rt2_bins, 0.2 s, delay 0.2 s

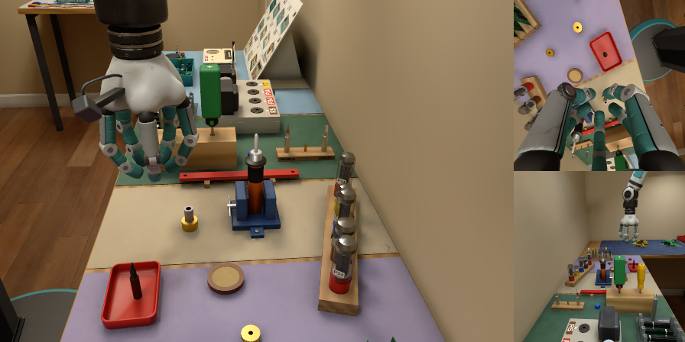R 422 -280 212, 0 0 -100, -5 100 0, 30, tips 0 -23 146, 22 -7 147, 14 19 147, -13 18 147, -22 -7 146. Base. Camera 450 -775 506, 19 82 -54, 98 -22 2

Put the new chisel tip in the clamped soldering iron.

0 157 152 129 128 126 118 207 128 128 128 128 128 128 128 128 128 128 128 128 128 128 128 128 128 128
